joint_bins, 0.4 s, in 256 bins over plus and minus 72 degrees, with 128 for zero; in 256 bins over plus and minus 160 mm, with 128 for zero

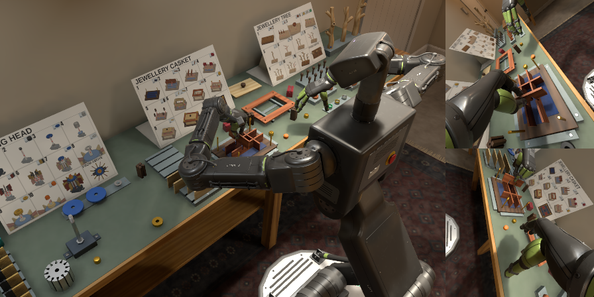R joints 49 88 -55 126 94 -49 -16, 372 -285 127, 1 1 -100, 65 76 1, 96, tips 15 -12 123, 21 106 124, 4 106 125, -13 107 122, -28 104 102. L joints 69 33 -72 92 94 -62 -32, 478 26 103, -1 -6 -100, -11 99 -6, 0, tips 15 -37 124, 17 -52 126, 6 -45 63, -10 -43 56, -22 -42 51. Torso joints 394. Base. Camera -391 886 1125, 56 -50 -67, -67 -74 -1

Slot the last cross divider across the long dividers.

128 128 128 128 128 128 128 255 128 128 128 128 128 128 128 128 128 128 128 128 128 128 128 126 128 128 128 127 131 127 0 128 128 128 128 128 128 128 128 128 128 128 128 128 128 128 128 128 128 128
